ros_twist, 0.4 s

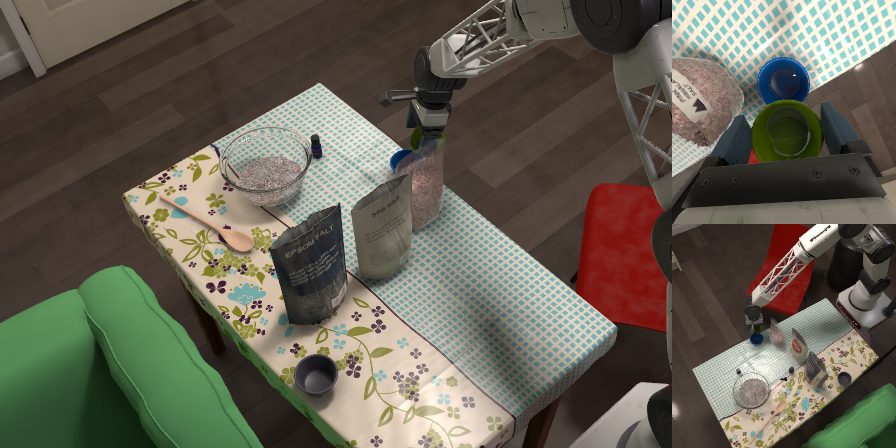R 844 -128 118, 10 21 -97, 91 -42 0, 82. Camera -51 688 1284, 54 -34 -77, -61 -79 -8

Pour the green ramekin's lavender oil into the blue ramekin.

twist: {linear: {x: 0.009, y: 0.015, z: -0.007}, angular: {x: -0.50, y: 0.22, z: 0.00}}
gripper: {position: 0.073}
